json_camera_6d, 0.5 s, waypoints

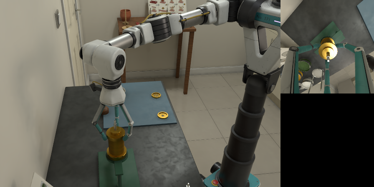R -89 144 954, 0 84 53, 88 -26 40, 66, tips 0 -38 199, 34 21 200, -34 19 199. Base. Camera 831, 0 -85 -53
{"arm": {"position": [-0.089, 0.144, 0.954], "rotation": [-0.477, -0.469, 0.743, 0.879, -0.257, 0.402], "gripper": 0.066, "thumb": [0.000, -0.038, 0.199], "index": [0.034, 0.021, 0.200], "middle": [-0.034, 0.019, 0.199]}, "base": [0.000, 0.000, 0.000]}

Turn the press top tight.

{"arm": {"position": [-0.089, 0.144, 0.953], "rotation": [-0.096, -0.530, 0.842, 0.995, -0.050, 0.082], "gripper": 0.045, "thumb": [0.000, 0.001, 0.186], "index": [-0.014, -0.007, 0.179], "middle": [0.013, -0.008, 0.179]}, "base": [0.000, 0.000, 0.000]}
